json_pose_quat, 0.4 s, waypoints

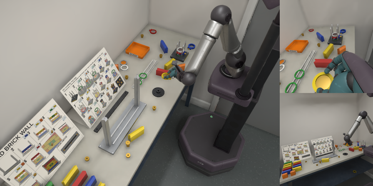R 386 236 183, 70 5 -71, 2 -100 -5, 24, tips 15 19 124, 15 71 125, 7 45 62, -10 43 56, -22 42 51. Base. Camera -4 1250 1258, 33 -56 -76, -86 -51 0
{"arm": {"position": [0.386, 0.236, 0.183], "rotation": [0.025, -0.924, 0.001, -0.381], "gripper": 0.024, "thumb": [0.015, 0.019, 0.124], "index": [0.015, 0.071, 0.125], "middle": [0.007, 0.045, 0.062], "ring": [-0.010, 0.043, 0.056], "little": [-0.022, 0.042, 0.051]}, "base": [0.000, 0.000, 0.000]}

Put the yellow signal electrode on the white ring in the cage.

{"arm": {"position": [0.407, 0.115, 0.185], "rotation": [0.032, -0.924, 0.023, -0.381], "gripper": 0.009, "thumb": [0.017, 0.046, 0.116], "index": [0.019, 0.045, 0.116], "middle": [0.007, 0.045, 0.063], "ring": [-0.010, 0.043, 0.055], "little": [-0.021, 0.042, 0.051]}}
